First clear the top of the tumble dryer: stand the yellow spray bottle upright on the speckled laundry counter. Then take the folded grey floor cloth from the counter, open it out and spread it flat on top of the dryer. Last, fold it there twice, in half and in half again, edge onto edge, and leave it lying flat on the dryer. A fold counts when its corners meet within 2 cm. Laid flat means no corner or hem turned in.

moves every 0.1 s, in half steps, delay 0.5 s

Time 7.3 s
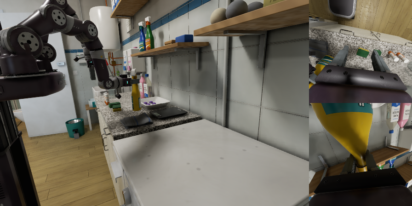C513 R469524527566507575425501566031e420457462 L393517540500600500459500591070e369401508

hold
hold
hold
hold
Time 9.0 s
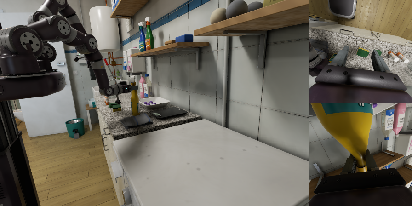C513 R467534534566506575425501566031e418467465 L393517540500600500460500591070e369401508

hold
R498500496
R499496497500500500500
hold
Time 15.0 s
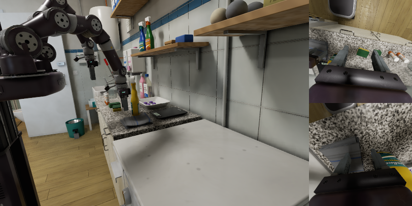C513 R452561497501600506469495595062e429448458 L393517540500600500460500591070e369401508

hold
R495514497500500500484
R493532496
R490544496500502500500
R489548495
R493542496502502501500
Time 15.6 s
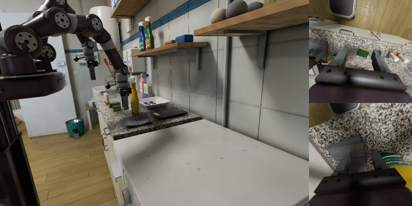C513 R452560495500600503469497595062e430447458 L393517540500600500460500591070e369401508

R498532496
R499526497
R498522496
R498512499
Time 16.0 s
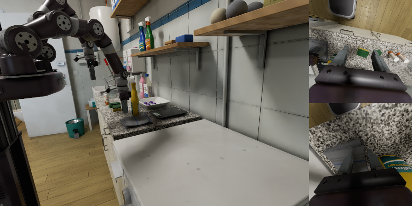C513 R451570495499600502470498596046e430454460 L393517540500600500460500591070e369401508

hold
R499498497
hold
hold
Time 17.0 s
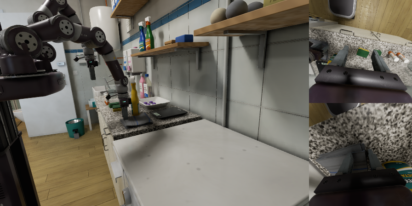C513 R450576495499600503471497596046e431461461 L393517540500600500460500591070e369401508

R499500497500500500460
R499500497500500500460
R499500497500500500493
R498504496
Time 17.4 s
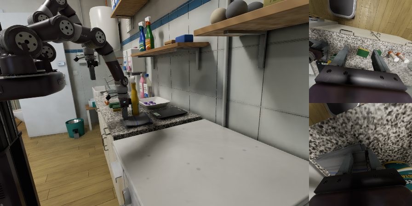C513 R450577495499600503471497596046e431461461 L393517540500600500460500591070e369401508

hold
R498506496
hold
hold
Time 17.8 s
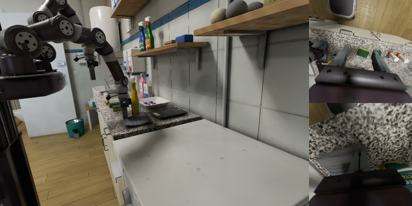C513 R451576495499600502471497596006e431461461 L393516540501600500460500591070e369401508

hold
hold
R499500495502500501500 L518508490500502500480
R501494494 L538520484498504499500
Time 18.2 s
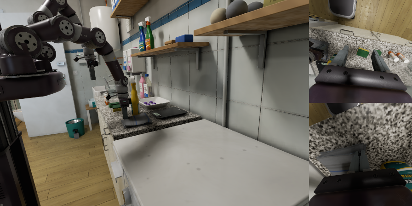C513 R450577495499600502471497596006e431461461 L393517540500600500460500591070e369401508

R501488494504500500500 L553528478498504499500
R503484495506500501500 L560532475497506498500
R503482495506500501500 L563534473497506498500
R502480497506500501495 L563534473497506498500
R500480496505500503500 L563534473497506498500
R502480497505500503500 L563534473497506498500
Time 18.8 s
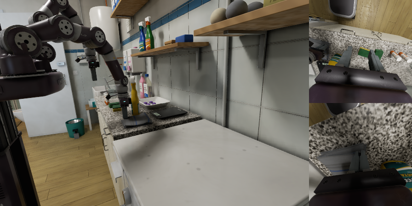C513 R451576495499600503471496596006e431459460 L398520538500600499461501592050e375404510

R505480496506500501500 L563536473498506496500
R503480495506500501500 L563536473498506496500
R504480493508500502500 L561536469497506498500
R508482491513500506500 L558538463497504498500
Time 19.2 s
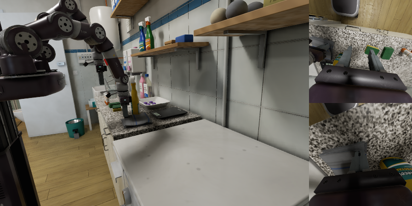C513 R451572494498600508471492595003e432455458 L412527534500600497465503594050e386411512

R516484482524500507500 L546540451
R523488474531498510500 L537542440499502497500
R528488473534500509500 L532544433
R530488474536500510500 L530544432
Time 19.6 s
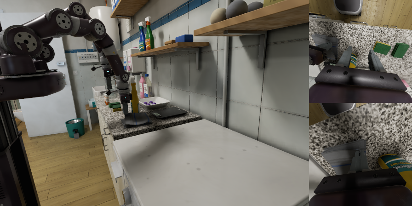C513 R453567494496599513471486595003e433451456 L427537528501600494470506595050e397419512

R528486473539500510500 L529544433
R527486475539500510500 L528542435
R527486475536500510500 L526542438
R525486475533498508500 L526538443
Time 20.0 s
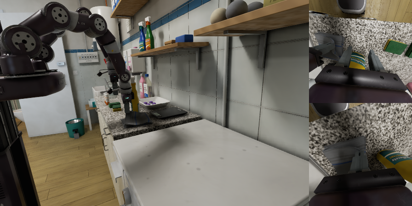C513 R457565490490595530473469591003e439451445 L435545518501600493471507595050e407426507

R519490481526500507500 L519530453
R513492487518500504500 L513520468
R504494493511500502500 L506510483
hold
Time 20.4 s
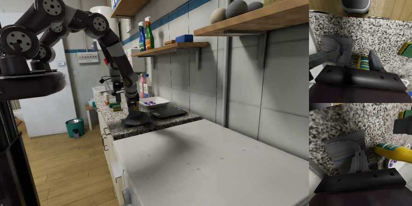C513 R463563484483582554477443579003e445456432 L442555504501600494471507596050e415434499

hold
hold
hold
hold
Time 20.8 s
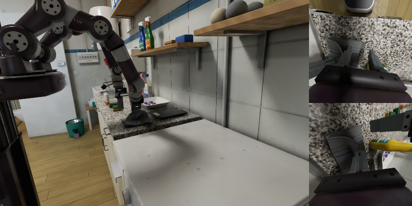C513 R467561481479571568479429568003e449459426 L446561495501600494471507595050e418439494

R497500501
R496500502
hold
hold
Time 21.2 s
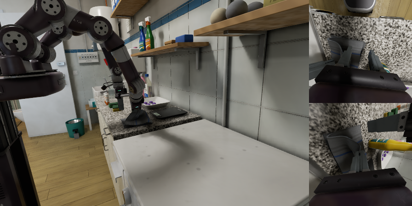C513 R467561481479571568479429568003e449460426 L446561495502600493471507595050e418439494

hold
L500514496504500500496
L500530493508502502500
L502544489511502502500
L502548489512502503500
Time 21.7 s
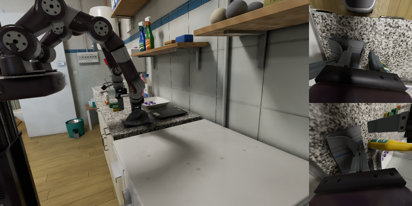C513 R467561481479571568479429568003e449460426 L446561495502600493471507595050e418439495

L501544491
L499534495504500500500
L498526499
L497522501
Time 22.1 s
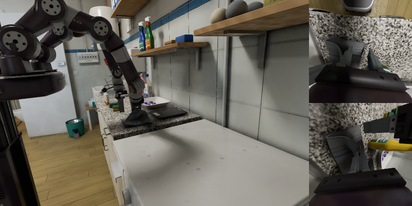C513 R467561481480571568479429568003e449460426 L446567494500600498472502596046e421444492

L496514500
hold
hold
hold
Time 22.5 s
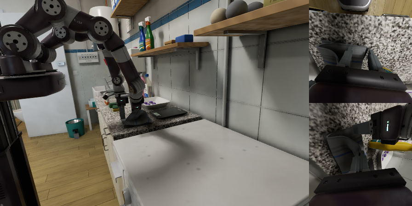C513 R467561481479571568479429568003e449460426 L447576493499600503472497596046e424452489

hold
L500500500
L500502500
L497502501
L497502501
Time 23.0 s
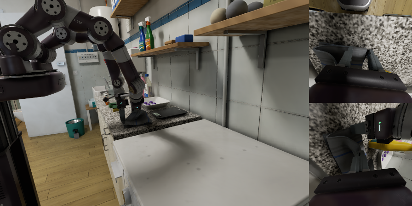C513 R467561481479571568479429568003e449460426 L446578493499600503472497596046e425454489

hold
hold
L498502499
L498502499500500500460
L497500501500500500460
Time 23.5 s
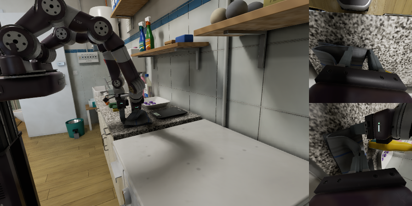C513 R467561481479571568479429568003e449460426 L447578493499600502472497596046e425454489

L497498501500500500460
L497500501500500500493
L497506501502500501495
hold
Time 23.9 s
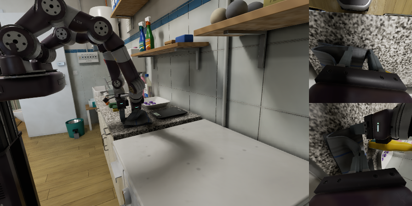C513 R467561481479571568479429568003e449460426 L447579493499600502472498596044e425455489

L497502501500500500500
hold
L497502501
hold
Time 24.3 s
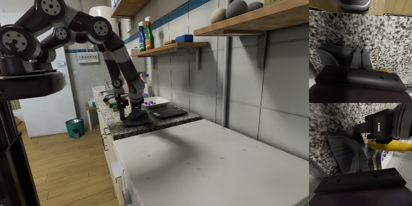C513 R467561481479571568479429568003e449460426 L447578493499600503472497596004e425455489

hold
L497498501500500500510
L497494501
L498492499
L498490499
L498492499
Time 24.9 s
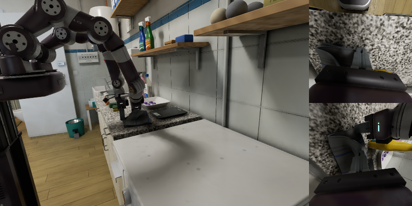C513 R467561481479571568479429568003e449460426 L447578493500600503472497596004e425454489

L497494501
hold
hold
L498498499500500500493
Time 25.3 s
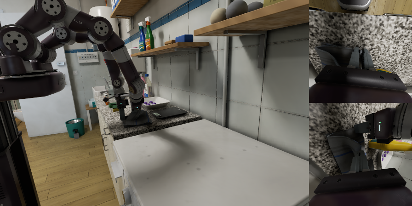C513 R467561481479571568479429568003e449460426 L447577493500600503472497596014e424453489

L498498499500500500493
hold
hold
hold
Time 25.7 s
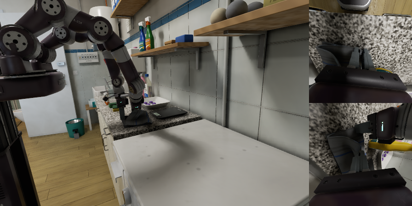C513 R467561481479571568479429568003e449460426 L447576493500600503472497596014e424453489

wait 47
L498496499500500500508
L498494499
L497494501
L496492500
L498492499
L498494499
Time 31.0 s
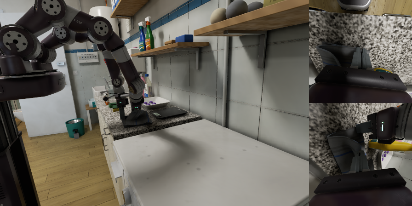C513 R467561481479571568479429568003e449460426 L447576493499600503472497596006e424453489

hold
hold
L498498499500500500493
L498498499500500500493
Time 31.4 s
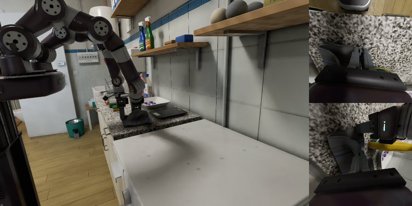C513 R467561481479571568479429568003e449460426 L446575493499600503472497596014e424451489

hold
hold
hold
hold
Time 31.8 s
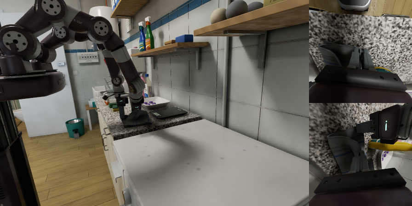C513 R467561481479571568479429568003e449460426 L446575493499600503472497596009e424451489

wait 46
L497498501500500500515
hold
hold
hold
hold
hold
L498498499500500500509
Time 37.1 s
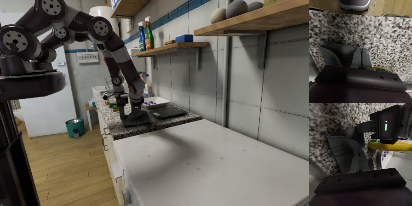C513 R467561481479571568479429568003e449460426 L446575493499600503472497596021e424451489

hold
hold
hold
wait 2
L499480497
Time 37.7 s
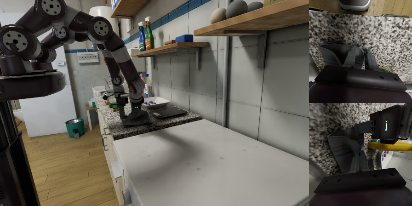C513 R467561481479571568479429568003e449460426 L446575493499600503472497596030e424451489

L502466492498498499504
L508474479497494498500
L513494471497492498507
L510512480497494498500
L503522495
L498522503
L496520507
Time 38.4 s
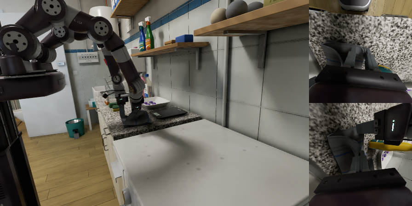C513 R467561481479571568479429568003e449460426 L447570491500600502471498596034e423447488

L495516509500500500500
L496514507
L498508503
L497502501
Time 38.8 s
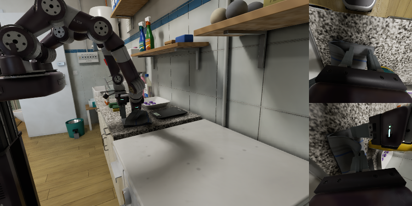C513 R467561481479571568479429568003e449460426 L449573488500600500468500595040e424451487

hold
hold
hold
hold
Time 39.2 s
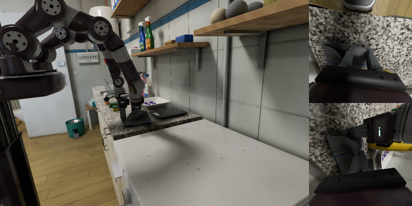C513 R467561481479571568479429568003e449460426 L449577490500600500468500595040e425454488

L497500501
L497502501
L498504499
hold
L497500501500500500490
L497500501500500500490
L498502499500500500490
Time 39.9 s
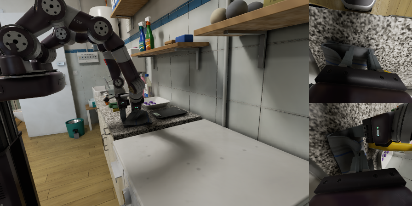C513 R467561481479571568479429568003e449460426 L449578490500600500468500595040e425454488

L498502499500500500490
L498500499500500500490
L497500501500500500490
L497500501500500500490
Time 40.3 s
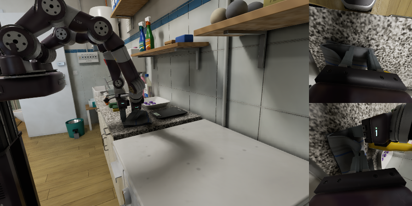C513 R467561481479571568479429568003e449460426 L448578490500600500468500595030e425455488

L498500499500500500495
L500502500500500500495
hold
hold
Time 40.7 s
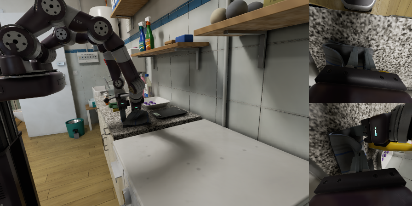C513 R467561481479571568479429568003e449460426 L448578490500600500468500595011e425455488

hold
hold
hold
L497502501
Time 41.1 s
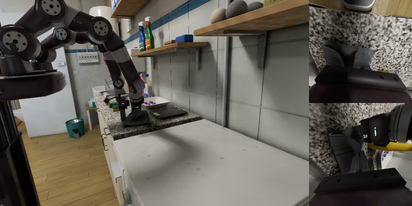C513 R467561481479571568479429568003e449460426 L449579490500600500468500595000e425455488

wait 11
L498502499
hold
hold
hold
hold
hold
hold
hold
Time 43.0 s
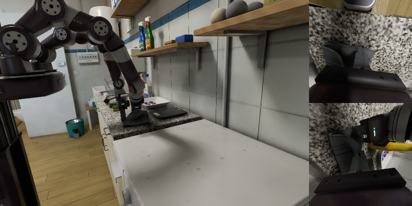C513 R467561481479571568479429568003e449460426 L449579490500600500468500595000e425456488

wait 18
L497486501
L496474502500502500540
L496476507500504500540
L495484509500508500535
L494490510500508500500
L494492510500508500500
L496494507
hold
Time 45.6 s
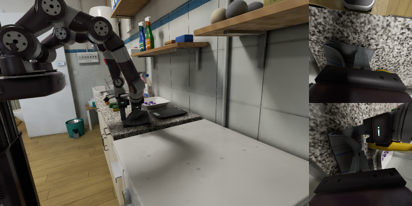C513 R467561481479571568479429568003e449460426 L448576490500600500469500595025e424452488

hold
hold
L496504507498504499500
L493510515498506499500
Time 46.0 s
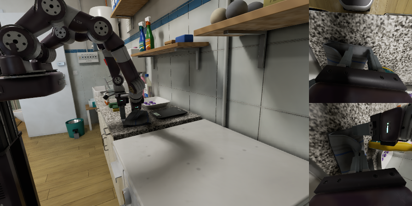C513 R467561481479571568479429568003e449460426 L448574492500600500474500597044e424451490

L495514511498504499500
L498514503
L497514501
L498512499
L498506499
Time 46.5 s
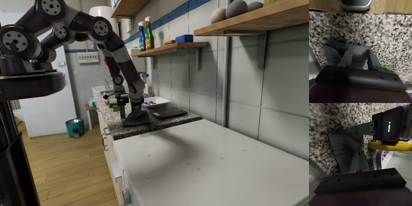C513 R467561481479571568479429568003e449460426 L447575494500600499477501597044e424452492

hold
L497500501
hold
L498500499500500500503
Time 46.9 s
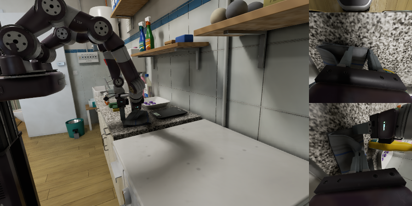C513 R467561481479571568479429568003e449460426 L447578494501600499477501597044e424455492

hold
hold
hold
hold
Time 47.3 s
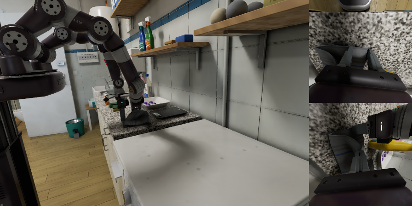C513 R467561481479571568479429568003e449460426 L447579494501600499477501597044e424455492

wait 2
L497500501
L497500501500500500490
L498500499500500500490
L498500499500500500490
L497500501500500500490
L497500501500500500490
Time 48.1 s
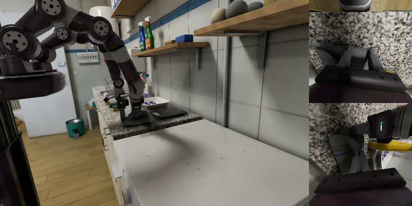C513 R467561481479571568479429568003e449460426 L447579494501600499477502597047e424455492

L498500499500500500490
L498500499500500500490
L498500499500500500491
L497500501500500500492
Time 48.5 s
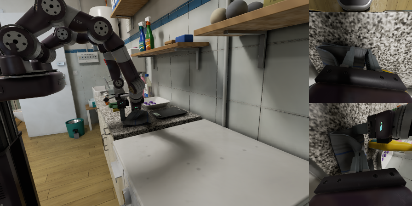C513 R467561481479571568479429568003e449460426 L447579494501600498477502597028e424455492

hold
L498500499500500500495
hold
L498500499
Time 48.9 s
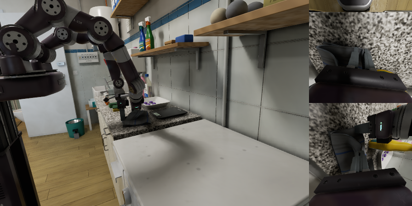C513 R467561481479571568479429568003e449460426 L447579494501600498477502597007e424455492

hold
hold
hold
R503488488495498497500 L501478498497496498500
